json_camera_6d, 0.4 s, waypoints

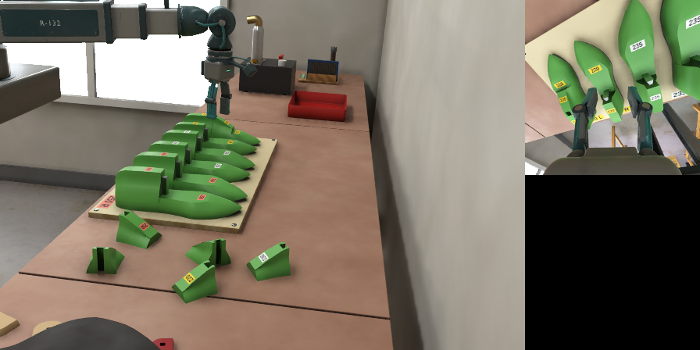R -115 -165 1530, -5 94 34, -48 28 -83, 50. Camera 493, 5 -94 -33
{"arm": {"position": [-0.115, -0.165, 1.530], "rotation": [0.875, 0.209, -0.436, -0.480, 0.277, -0.832], "gripper": 0.050}}

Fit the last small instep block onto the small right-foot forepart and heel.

{"arm": {"position": [-0.109, -0.105, 1.382], "rotation": [0.536, 0.308, -0.786, -0.842, 0.137, -0.521], "gripper": 0.050}}
